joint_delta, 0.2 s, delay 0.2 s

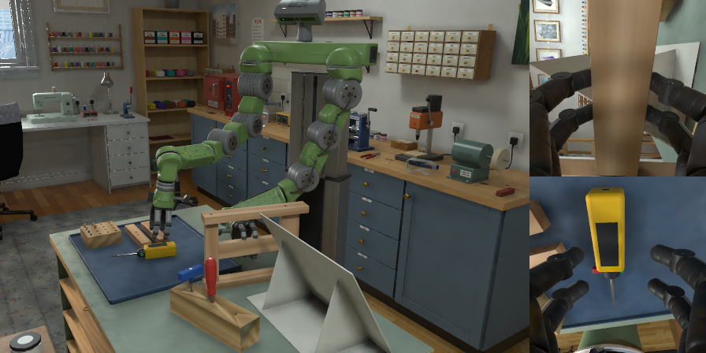R joints -5 22 42 32 139 106 96, 652 -180 106, 14 -11 -98, 57 82 -1, 59, tips 18 -38 147, 18 38 146, -18 38 147, -18 -38 146. L joints -34 22 -7 57 55 105 -104, 584 160 123, 61 79 1, 1 0 -100, 42, tips 17 32 144, 18 -27 144, -18 -27 144, -18 31 144. Torso joints 794. Base. Camera 1688 1002 747, -78 -56 -28, -58 81 2

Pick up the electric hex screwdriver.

R527545430478538431511501t500500500i500500500m500500500r500500500 L499501498495499502503485t501451474i504558457m504557456r504437457
